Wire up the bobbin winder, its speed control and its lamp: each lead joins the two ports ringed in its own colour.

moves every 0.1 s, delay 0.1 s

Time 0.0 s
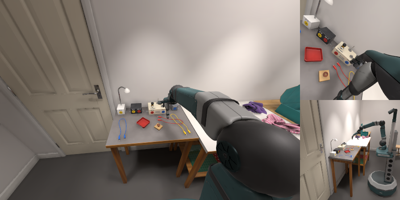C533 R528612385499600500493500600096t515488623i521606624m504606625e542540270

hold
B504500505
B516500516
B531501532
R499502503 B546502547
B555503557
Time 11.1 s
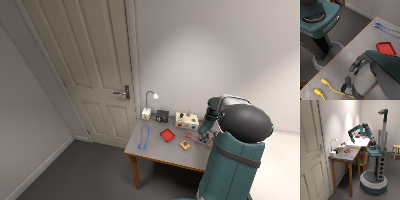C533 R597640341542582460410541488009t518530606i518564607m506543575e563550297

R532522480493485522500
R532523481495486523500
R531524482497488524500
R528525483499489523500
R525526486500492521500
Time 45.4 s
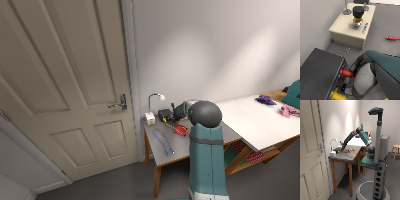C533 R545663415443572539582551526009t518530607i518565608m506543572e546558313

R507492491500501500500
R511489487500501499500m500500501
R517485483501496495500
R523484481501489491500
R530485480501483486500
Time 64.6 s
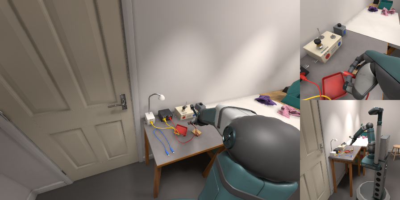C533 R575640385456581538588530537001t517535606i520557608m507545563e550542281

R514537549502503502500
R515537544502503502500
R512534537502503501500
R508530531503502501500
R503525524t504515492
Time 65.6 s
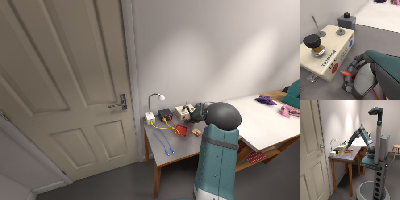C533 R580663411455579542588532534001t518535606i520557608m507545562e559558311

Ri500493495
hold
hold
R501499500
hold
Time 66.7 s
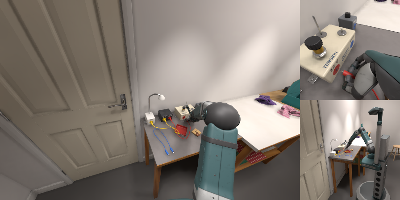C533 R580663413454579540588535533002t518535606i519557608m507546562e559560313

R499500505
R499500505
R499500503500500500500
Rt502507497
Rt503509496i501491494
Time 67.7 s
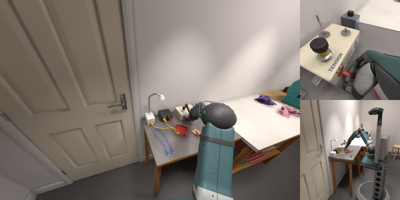C533 R579663416453579539587536533001t518535606i519557608m507545563e559561314

R498499505
R497499506
R497498507500500500500i505479484
R497498508
R497498508
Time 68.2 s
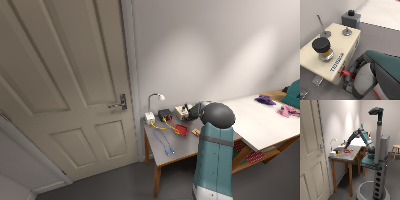C533 R578663417452579538587537533000t517536606i518557608m507545563e558562315

R497498508t503522486
hold
hold
hold
hold
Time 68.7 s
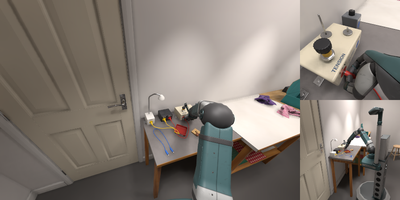C533 R578663417452579539587537532000t515536605i518557608m507545563e558562316

hold
hold
hold
R497496508500499500500
R496495510
R495495511
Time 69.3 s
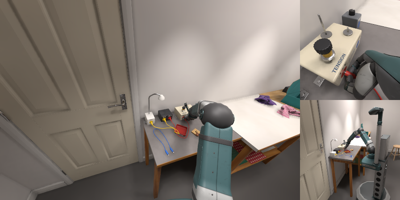C533 R577663418452579538587538532000t513537605i518558609m507545563e558562316

R495496511
R496497509
R497499507
R497498507
hold
R499499503
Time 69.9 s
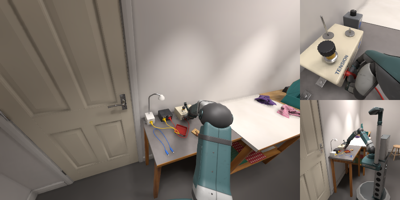C533 R577662419452579538587538532000t513537605i518558609m507545563e558563317

R500500500501499499500
R501501498
R502502497
R502501497
R502501498500500500500t505519488i505479486m500500499
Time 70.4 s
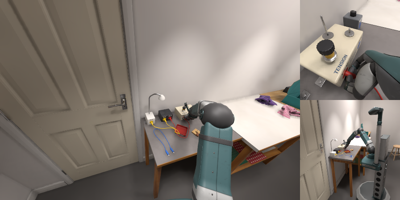C533 R579663418453579538587536533000t516536606i518557609m507545563e559562315

Rt505521485i505478483
hold
hold
R500501500t504522485i505479484
R500500501
R499500503
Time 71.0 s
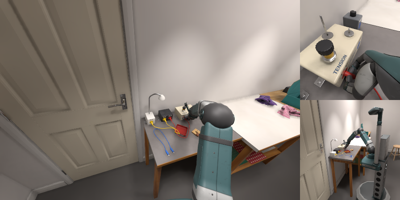C533 R579663418453579538587536533000t516535606i519556609m507545562e559562316

R498500504
R498500505
R497499507
hold
R498500506501500500500
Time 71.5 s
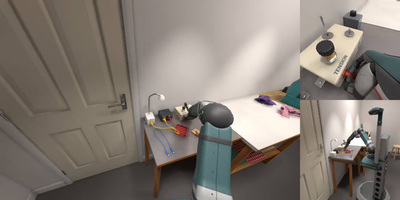C533 R578663419452579538587537533000t514536605i518557609m507545562e558563317

hold
hold
R500500503t504517490i504483489
R501500500500500500500t501506497i501494497
R501500500t500499500i500501500
Rt500497500i500503500
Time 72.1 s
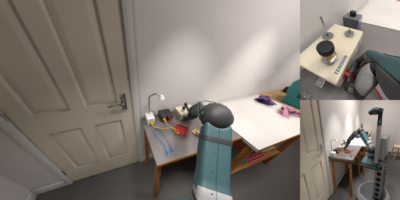C533 R578662418452579539587537532000t514535606i518557609m507545562e559562316

Rt500495500i500505500
R500501500499500500500t501492502i499508499m500499505
R502501497494500501500t503492503m500500507
R503500493489500503500t503497500i499503499m499501507
R502499492486500504500t503502499m499500506
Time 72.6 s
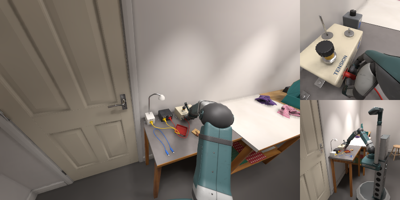C533 R579663418451580534587540530013t515526608i517565608m507544567e559563316

R502499492486499503500m500499505
R501500495491499502500i500499500m500500502
Rm500500502
R499499500m500500502
Rm500500502
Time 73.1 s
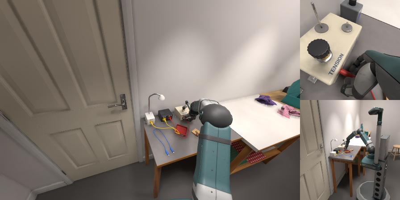C533 R579663414448583521585547524010t518529606i517565608m506544573e560565318

Rm500500501
hold
Rt500505500i501495500
R500501501
Ri501495500
Ri500495500
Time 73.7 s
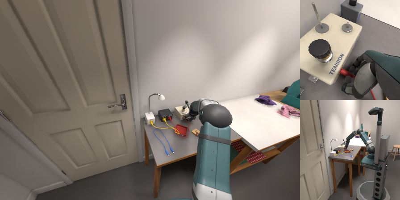C533 R579663415448583521585547524004t518533606i518560608m506544574e560565318

Rt500497500i500495500
Ri500495500
R500500500t501506496i502493495m500500499
Rt502517491i503486490m500500497
Rt503523487i505481485
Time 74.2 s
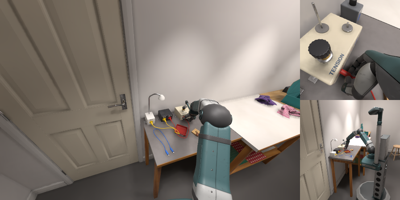C533 R579663415448583521585547524001t518534605i519556607m506544573e560565318

Ri504482486m500500497
Rt502522487i504479485m500500497
Rm500500497
Rt503522486m500500497
Ri505479484m500500497
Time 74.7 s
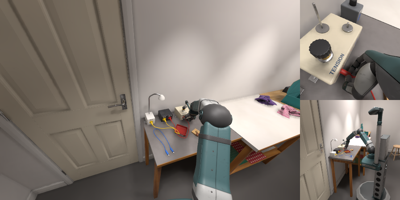C533 R579663415448583521585547524000t518535606i519556608m506544568e560565318

R500500501
R500500502m500500497
R499500503
R498500505
R498500506m500501498
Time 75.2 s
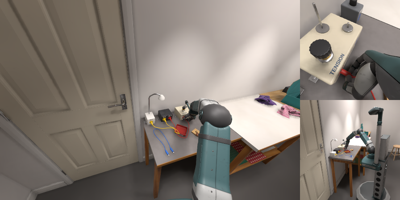C533 R579663415448583521585547524000t517535606i519556608m506544564e560565319

R498499507500500500500
R498499507
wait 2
R499500504
R500500502
R501501500
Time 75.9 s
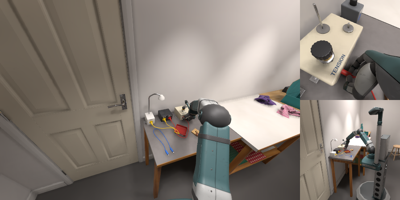C533 R578663416448582521585548524000t516535606i518556608m506545563e560565319

R501501499
R501501499
R501500499
hold
R501500500
Rt502517490i504484489
Rt500506497i501494497
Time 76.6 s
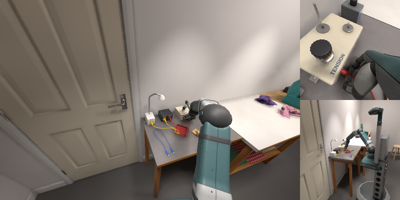C533 R579663415448583521585547524000t517535606i519556608m506545563e560565318

Rt500499500i500501500
Rt500497501i500503500
Rt500495501i499505500
R501498500t500493500i499509499m500499505
R503495498500501500500t500493500i499507499m500498507
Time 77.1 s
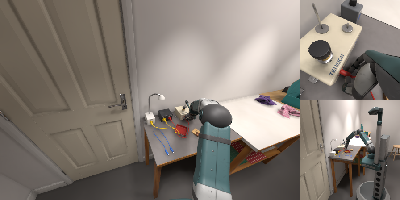C533 R579662415448583521585547524008t517530607i518561608m506545564e560565318

R506490494500502500500t500499499i500504499m500499509
R509487489500502500500
R511483484501503500500i500499500m500501504
R511478478502503499500t500502500
R511473471504504499500t500501500m500500502
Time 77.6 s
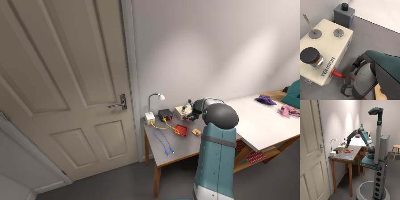C533 R584655408449582525586547521011t517529606i518565607m506544573e560559311

R512470465504504498500
R510470463504504498500
R508471463503504499500
R506475468502504499500
R506480474502503499500
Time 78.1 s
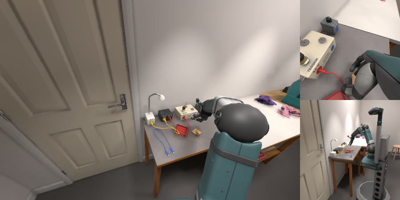C533 R589640391454582535589543518010t518529606i518565607m506543574e556547292

R504489485
hold
hold
hold
B500500499
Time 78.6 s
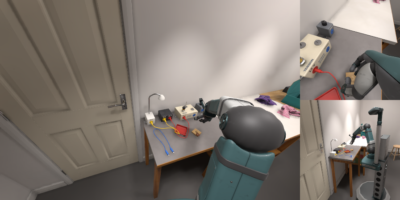C533 R590637387455582536589542517010t518529606i518565607m506543574e555545288

B500500496
B500500489
B500500481
B500500473
B500500466
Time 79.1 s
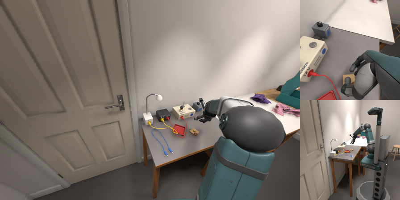C533 R590637387455582536589542517010t518529606i518565607m506543574e555545288

R501500499 B500500459
B500500452
B500500446
B500500440
B500500435
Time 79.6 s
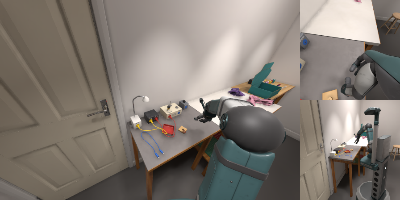C533 R590637387455582536589542517010t518529606i518565607m506543574e555545288

R501500500 B500500429
B500500425
B500500421
B500500417
B500500415
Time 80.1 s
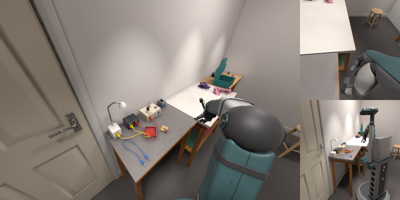C533 R590637387455582536589542517010t518529606i518565607m506543574e555545288

R501500500500501500500 B500500413
B500500412
B500500411
B500500411
B500500412
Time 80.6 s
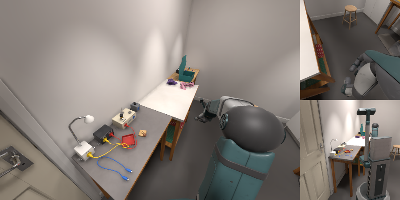C533 R590637387455582536589542516010t518529606i518565607m506543574e555545288

B500500414
B500500417
B500500420
B500500423
B500500427
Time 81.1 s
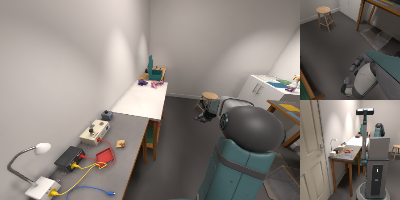C533 R590637387455582536589542516010t518529606i518565607m506543574e555545288

B500500433
R499500500 B500500438
B500500444
B500500450
B500500457
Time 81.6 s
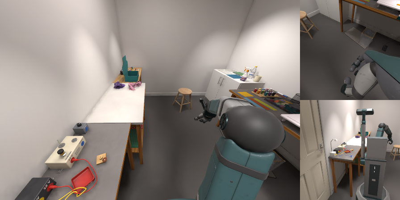C533 R590637387455581536589542516010t518529606i518565607m506543574e555545288

B500500464
B500500471
R499500500 B500500479
R499500500500499500500 B500500487
hold
